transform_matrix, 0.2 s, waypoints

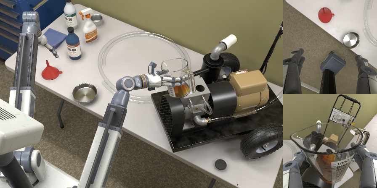R 689 -198 514, 81 -55 -22, -43 -80 42, 112, tips 0 -68 146, 12 62 147, -12 60 147. L 580 514 356, 0 0 -100, 54 -84 0, 126, tips 0 75 145, 12 -74 147, -12 -74 147. Camera -203 -505 1554, 55 29 -79, 50 -86 4
right matrix: 0.408 -0.428 0.807 0.689 0.240 -0.802 -0.546 -0.198 0.881 0.417 -0.224 0.514; gripper: 0.112; thumb: 0.000 -0.068 0.146; index: 0.012 0.062 0.147; middle: -0.012 0.060 0.147
left matrix: 0.841 0.541 -0.002 0.580 0.541 -0.841 -0.004 0.514 -0.003 0.002 -1.000 0.356; gripper: 0.126; thumb: 0.000 0.075 0.145; index: 0.012 -0.074 0.147; middle: -0.012 -0.074 0.147

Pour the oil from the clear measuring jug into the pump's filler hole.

right matrix: 0.441 -0.433 0.786 0.694 0.356 -0.720 -0.596 -0.251 0.824 0.543 -0.164 0.513; gripper: 0.097; thumb: 0.000 -0.036 0.149; index: 0.012 0.033 0.148; middle: -0.012 0.030 0.148
